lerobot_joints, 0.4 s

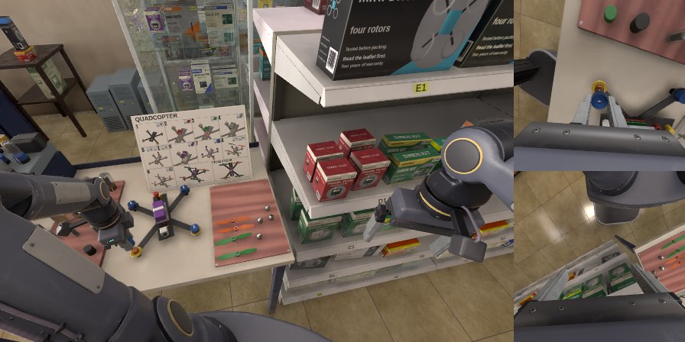R joints -18 -7 3 108 -18 86 23, 307 -204 305, 0 0 -100, 0 100 0, 110. L joints 50 8 3 118 -21 42 -86, 266 460 83, 0 0 -100, 80 59 0, 27. Torso joints 542. Base. Camera 50 19 701, 68 16 -72, 23 -97 0
{"right_j1.pos": -18.1, "right_j2.pos": -7.1, "right_j3.pos": 2.9, "right_j4.pos": 108.3, "right_j5.pos": -18.3, "right_j6.pos": 86.5, "right_j7.pos": 23.4, "right_grip.pos": 100, "left_j1.pos": 49.9, "left_j2.pos": 7.9, "left_j3.pos": 3.3, "left_j4.pos": 117.6, "left_j5.pos": -21.1, "left_j6.pos": 41.8, "left_j7.pos": -86.0, "left_grip.pos": 25, "t1.pos": 542.0, "forward.pos": 0.0, "left.pos": 0.0, "turn_left.pos": 0.0}

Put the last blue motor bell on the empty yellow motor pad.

{"right_j1.pos": -18.1, "right_j2.pos": -7.1, "right_j3.pos": 3.0, "right_j4.pos": 108.3, "right_j5.pos": -18.3, "right_j6.pos": 86.5, "right_j7.pos": 23.4, "right_grip.pos": 100, "left_j1.pos": 50.0, "left_j2.pos": 8.8, "left_j3.pos": 2.9, "left_j4.pos": 117.9, "left_j5.pos": -21.8, "left_j6.pos": 40.3, "left_j7.pos": -85.6, "left_grip.pos": 0, "t1.pos": 542.0, "forward.pos": 0.0, "left.pos": 0.0, "turn_left.pos": 0.0}
